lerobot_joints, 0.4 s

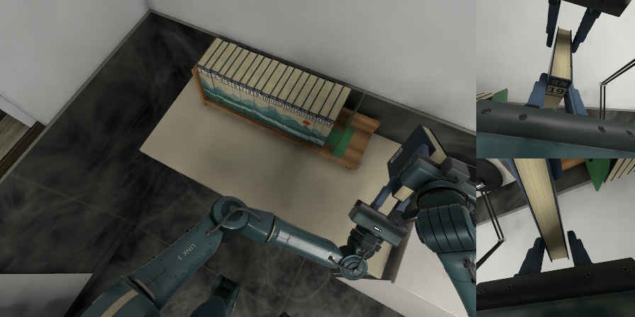R joints 72 30 -52 103 30 -88 57, 621 -146 1159, 84 1 -54, 5 99 9, 39. L joints 65 -7 -98 70 -50 -83 -79, 573 -134 1079, 90 -8 42, -5 -99 -9, 27. Torso joints 418. Base. Camera 262 58 1695, 30 24 -92, 49 -87 -7
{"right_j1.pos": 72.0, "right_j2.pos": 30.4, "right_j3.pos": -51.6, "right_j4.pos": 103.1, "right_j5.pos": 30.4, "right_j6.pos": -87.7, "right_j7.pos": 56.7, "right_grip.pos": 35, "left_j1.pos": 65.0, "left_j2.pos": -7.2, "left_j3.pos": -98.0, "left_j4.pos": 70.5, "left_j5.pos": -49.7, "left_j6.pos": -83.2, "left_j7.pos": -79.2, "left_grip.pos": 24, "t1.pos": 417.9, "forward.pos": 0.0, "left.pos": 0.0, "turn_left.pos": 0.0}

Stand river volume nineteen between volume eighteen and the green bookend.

{"right_j1.pos": 73.0, "right_j2.pos": 31.8, "right_j3.pos": -49.9, "right_j4.pos": 110.4, "right_j5.pos": 32.2, "right_j6.pos": -94.3, "right_j7.pos": 58.5, "right_grip.pos": 56, "left_j1.pos": 65.1, "left_j2.pos": -7.4, "left_j3.pos": -98.1, "left_j4.pos": 70.1, "left_j5.pos": -50.4, "left_j6.pos": -83.3, "left_j7.pos": -78.8, "left_grip.pos": 0, "t1.pos": 418.0, "forward.pos": 0.0, "left.pos": 0.2, "turn_left.pos": 0.0}
